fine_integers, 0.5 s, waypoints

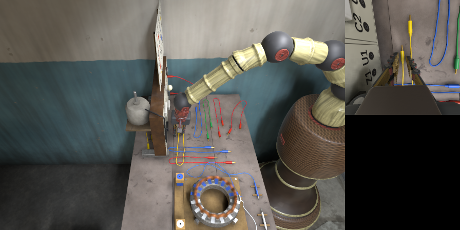R 771 3 23, 7 -20 -98, -100 4 -8, 22. Base. Camera 764 782 984, 3 -68 -73, -100 -1 -3
77114,280,2293,21039,-22000,2956,2223,0,0,0

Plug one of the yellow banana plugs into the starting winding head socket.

77071,270,2122,21041,-22013,2950,21,21,-3,2
